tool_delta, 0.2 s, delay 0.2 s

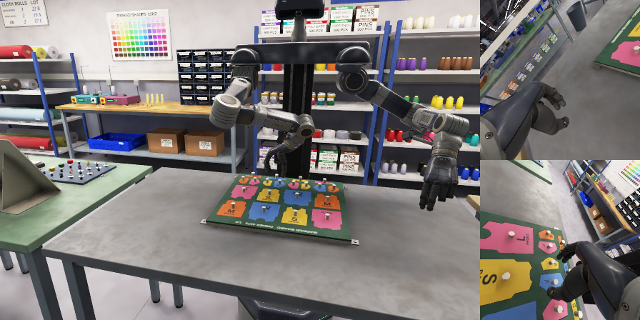R 142 436 1103, -2 100 -1, -67 0 74, 62, tips 15 8 124, 24 85 126, 6 85 125, -10 40 66, -22 40 59. L 537 397 747, -1 100 0, 57 0 82, 22, tips 15 -28 125, 24 -65 125, 6 -66 126, -10 -40 66, -22 -39 59. Base. Camera 513, 0 33 94, 100 1 0

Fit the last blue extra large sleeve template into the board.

R555525496499499553501t500500500i500500500m500501500r500500500l500500499 L501499500500500500499t500500500i500500500m500500500r500500500l500500500
